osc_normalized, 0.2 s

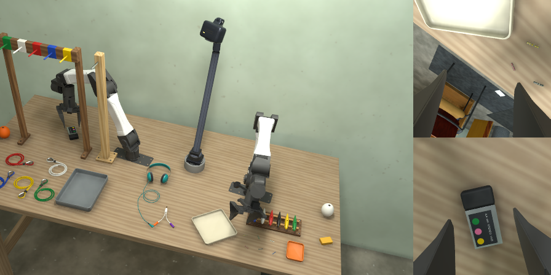R 44 -636 72, 22 9 -97, 65 -75 8, 66. L 326 302 104, 50 -7 -86, -42 85 -31, 75. Camera 1550 431 1502, -75 -19 -63, -31 94 9

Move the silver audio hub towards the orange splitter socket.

[0.050, 0.026, -0.135, 0.062, 0.028, 0.021, -0.76, 0.000, 0.000, 0.000, 0.000, 0.000, 0.000, -1.00]
